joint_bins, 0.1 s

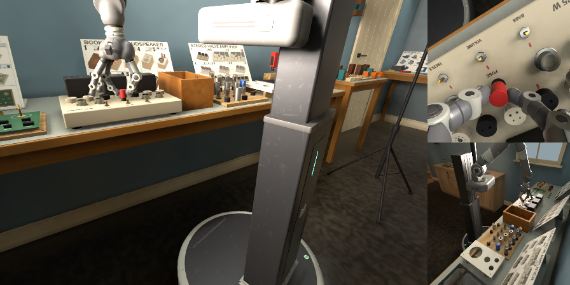R joints -8 42 20 116 -38 32 -1, 491 201 921, 0 0 -100, 73 68 0, 18, tips 0 -22 176, 30 96 176, 0 20 177, -30 96 176. Torso joints 884. Base. Camera -288 625 1086, 57 -71 -41, -77 -64 4

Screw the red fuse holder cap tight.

128 128 128 128 128 128 128 7 128 128 128 128 128 128 128 128 128 128 128 128 128 128 128 128
